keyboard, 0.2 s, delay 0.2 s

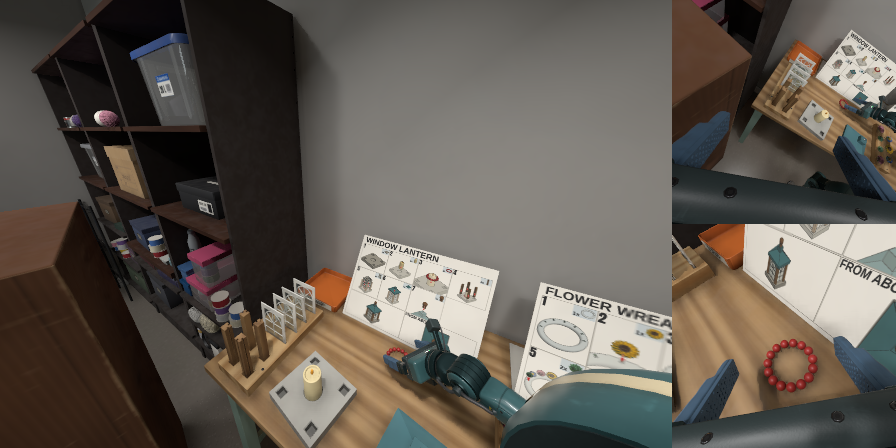R 189 573 439, -34 61 72, 91 0 42, 101. L -470 153 168, 38 64 67, 92 -22 -32, 110. Base. Head -26 23. Camera 629, 0 39 92, 100 0 0

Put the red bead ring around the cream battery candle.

R> a2 f17 w6 x7
